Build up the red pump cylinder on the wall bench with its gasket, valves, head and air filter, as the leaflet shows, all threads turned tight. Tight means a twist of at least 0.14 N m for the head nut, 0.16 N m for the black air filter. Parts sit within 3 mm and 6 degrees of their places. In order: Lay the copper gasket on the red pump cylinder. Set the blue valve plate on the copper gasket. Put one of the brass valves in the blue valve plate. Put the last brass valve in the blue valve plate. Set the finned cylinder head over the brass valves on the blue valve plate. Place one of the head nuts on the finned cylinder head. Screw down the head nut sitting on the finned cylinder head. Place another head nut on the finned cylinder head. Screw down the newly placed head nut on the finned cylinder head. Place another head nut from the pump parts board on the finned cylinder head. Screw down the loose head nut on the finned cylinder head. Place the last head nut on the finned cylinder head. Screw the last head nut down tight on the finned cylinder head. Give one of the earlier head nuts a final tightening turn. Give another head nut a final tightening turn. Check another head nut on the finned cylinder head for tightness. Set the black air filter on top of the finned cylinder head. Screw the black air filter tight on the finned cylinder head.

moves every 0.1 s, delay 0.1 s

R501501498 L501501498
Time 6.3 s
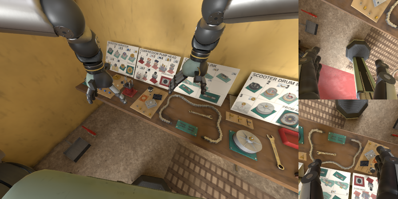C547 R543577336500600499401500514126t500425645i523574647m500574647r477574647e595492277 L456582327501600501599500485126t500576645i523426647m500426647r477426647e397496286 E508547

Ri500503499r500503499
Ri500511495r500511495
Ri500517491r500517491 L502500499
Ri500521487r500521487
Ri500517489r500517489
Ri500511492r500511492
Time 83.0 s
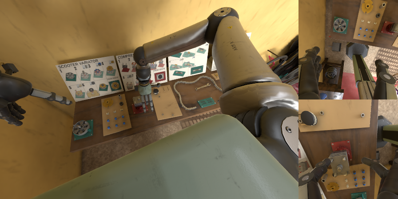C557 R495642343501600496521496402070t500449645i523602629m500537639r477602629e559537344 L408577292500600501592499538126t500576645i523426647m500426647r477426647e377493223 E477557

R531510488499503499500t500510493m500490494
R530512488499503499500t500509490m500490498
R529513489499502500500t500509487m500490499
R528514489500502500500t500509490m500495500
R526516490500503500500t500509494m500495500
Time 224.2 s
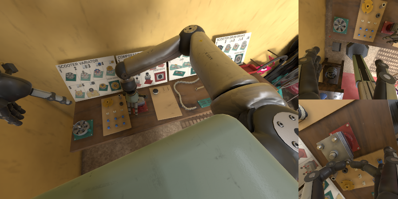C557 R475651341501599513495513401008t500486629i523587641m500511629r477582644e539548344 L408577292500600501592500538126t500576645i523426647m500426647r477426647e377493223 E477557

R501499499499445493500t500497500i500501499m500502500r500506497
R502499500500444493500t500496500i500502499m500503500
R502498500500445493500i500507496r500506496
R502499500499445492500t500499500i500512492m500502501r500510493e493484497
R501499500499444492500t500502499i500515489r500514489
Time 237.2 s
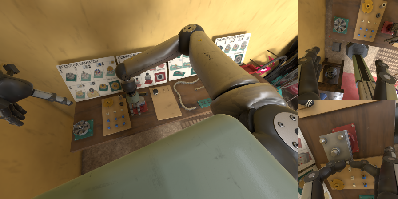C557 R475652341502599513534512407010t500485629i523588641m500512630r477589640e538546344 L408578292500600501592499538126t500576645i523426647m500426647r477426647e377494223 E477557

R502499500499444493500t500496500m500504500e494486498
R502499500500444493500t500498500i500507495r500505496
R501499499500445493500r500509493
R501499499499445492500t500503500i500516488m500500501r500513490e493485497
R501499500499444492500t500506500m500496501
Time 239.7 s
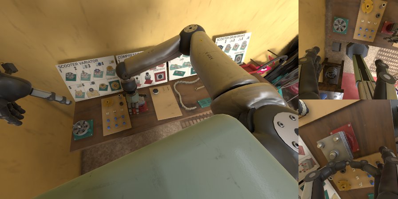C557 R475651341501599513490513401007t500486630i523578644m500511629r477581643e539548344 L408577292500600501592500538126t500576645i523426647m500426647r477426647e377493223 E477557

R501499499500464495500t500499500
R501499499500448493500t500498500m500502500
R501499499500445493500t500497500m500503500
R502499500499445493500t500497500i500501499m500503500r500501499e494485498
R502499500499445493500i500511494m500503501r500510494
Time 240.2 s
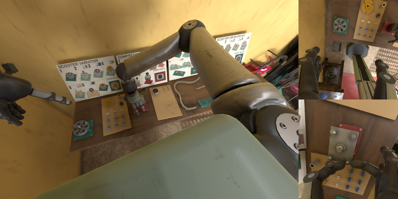C557 R475651341501599513562510422012t500484630i523580644m500513629r477583643e538544344 L408577292500600501592499538126t500576645i523426647m500426647r477426647e377493223 E477557

R501499500500444493500t500499499i500514492r500513492
R501499500500445492500t500503499i500520487m500501501r500517487
R501499500499445492500t500506500m500496501
R501500500499447493500t500505500e492485496
R501499500500458495500t500501500m500499500
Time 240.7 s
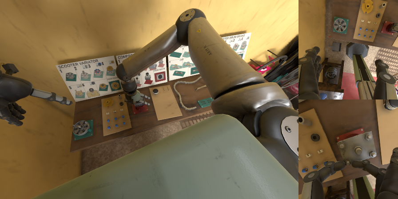C557 R475652342501599513599497514011t500485629i523601631m500514631r477598633e534537342 L408578292500600501592499538126t500576645i523426647m500426647r477426647e377493223 E477557

R501499500500474497500t500502498i500499500m500496497r500503497e500499500
R502500499500504501500t500503498i500498502m500495497r500502498e507515504
R502500499500536505500t500504498i500497503m500494497r500501499
R502500499500552507500i500494505r500501499
R502500499501556507500t500505498i500496503m500493497r500501500
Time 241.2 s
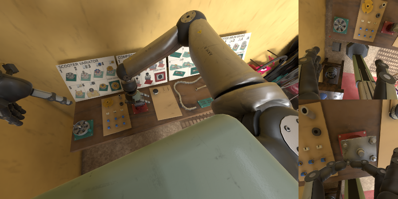C557 R475652342501599513599498511007t500487629i523600632m500512630r477596635e535538343 L408578292500600501592499538126t500576645i523426647m500426647r477426647e377493223 E477557

R501500499501555507500t500506497i500497503m500492496r500500499
R501500498501554508500i500496503m500492496r500499500e503508501
R501500498501556508500t500507496i500494504m500491496r500496503
R501500498500555508500t500508495m500490495r500493504
R500500499500556508500i500494504r500493504
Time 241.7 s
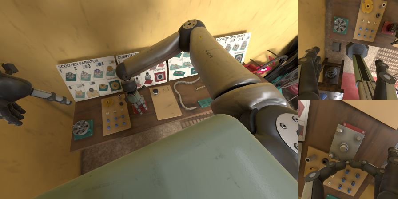C557 R475651341501599513559510420007t500486630i523592638m500511629r477593636e538544344 L408577292500600501592499538126t500576645i523426647m500426647r477426647e377493223 E477557

R500500499501554507500t500507495i500495503m500492496r500495503e501511501
R500500499501542506500t500503498i500499501m500496498r500502499e498503501
R500499499500526504500t500499500i500503498m500499500r500504498e497494499 Le501498503
R501499499500495500500m500501500r500504497
R501499499500465495500t500499500r500503498
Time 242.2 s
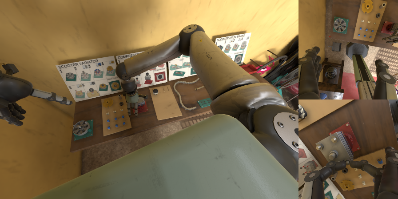C557 R475652341501599513491513401007t500486629i523589639m500511630r477590638e539548344 L408578292500600501592500538126t500576645i523426647m500426647r477426647e377493223 E477557

R502499499499449493500t500498500m500502500
R502499499499444492500t500497500m500503500
R502499500500444493500t500497500
R501499500500444493500i500505496r500504497
R501499500499444492500i500508494m500502501r500507495
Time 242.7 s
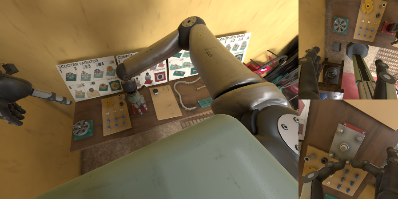C557 R475652341501599513577508436013t500483630i523591638m500514630r477593637e537542343 L408578292500600501592499538126t500576645i523426647m500426647r477426647e378493223 E477557

R501499500499445492500t500503499i500511492m500500501r500509493
R501499501499446493500t500506500m500496501e491486496
R501500500499446493500
R501500499500463495500t500505500m500495500
R502500499500485498500t500499500m500499500
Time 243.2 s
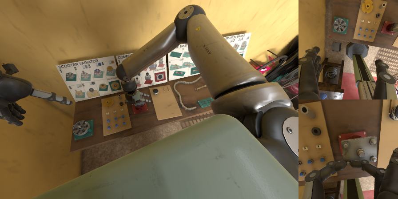C557 R475652342502599513595495530008t500487630i523601631m500512631r477602630e533535342 L408578292500600501592499538126t500576645i523426647m500426647r477426647e378493223 E477557

R502500499500497500500t500505496i500500499m500490494r500498501
Ri500498501r500495504
R502500500500501501500t500505497i500498502m500492496r500494505
R502500499500511502500m500491495r500496503
R502500499500524503500t500506497i500501499r500496503
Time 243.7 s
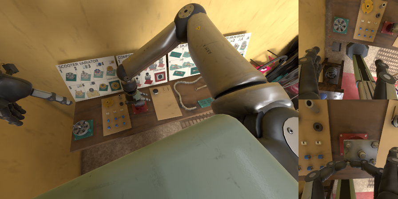C557 R475652342501599513594495534007t500486629i523596635m500511631r477597633e533534341 L408578292500600501592499538126t500576645i523426647m500426647r477426647e378493223 E477557

R502500499500531504500t500506496m500490494r500496503
R502500499501534505500
R502500499501533505500t500507496i500501499m500488494r500497502e504508502
R502500499500529504500
R501500499500526503500t500509495i500502499m500487493r500498501
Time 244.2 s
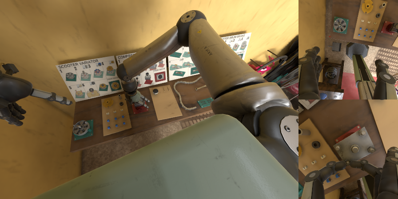C557 R476652342501599513597502478007t500486629i523594636m500511630r477592637e535538343 L408578292500600501592499538126t500576645i523426647m500426647r477426647e378493223 E477557

R501500499500523503500
R501500499500519503500t500510494i500501499m500486492r500498501
R501500499500516502500
R501500499501515502500t500511493i500498501m500485491r500498501
R501500499501514502500i500497502m500484490r500498501
